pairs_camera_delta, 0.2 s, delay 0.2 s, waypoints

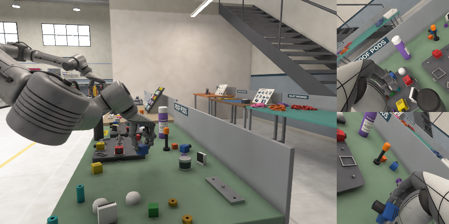R -100 132 824, 1 99 15, 73 -11 68, 29, tips 15 27 134, 26 72 135, 7 72 135, -11 46 60. L -425 -97 1298, 0 99 14, -98 3 -21, 45, tips 14 -20 134, 25 -81 136, 7 -81 135, -11 -44 71. Base. Camera 349, -1 -99 -15

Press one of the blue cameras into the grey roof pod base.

R: position x=-70 y=-41 z=+75 rotation rx=-0.3 ry=-15.7 rz=-1.7 grip=-14 thumb thumb_x=+2 thumb_y=+26 thumb_z=-8 index index_x=-2 index_y=-12 index_z=-4 middle middle_x=-1 middle_y=-12 middle_z=-5 ring ring_x=+0 ring_y=-1 ring_z=+1 | L: position x=+0 y=+0 z=+1 rotation rx=+0.1 ry=+0.2 rz=+0.0 grip=+1 thumb thumb_x=+0 thumb_y=+0 thumb_z=+0 index index_x=+1 index_y=+0 index_z=+0 middle middle_x=+0 middle_y=+0 middle_z=+0 ring ring_x=+0 ring_y=+0 ring_z=-1 | base forward=+0 left=+1 turn_left=+0.0
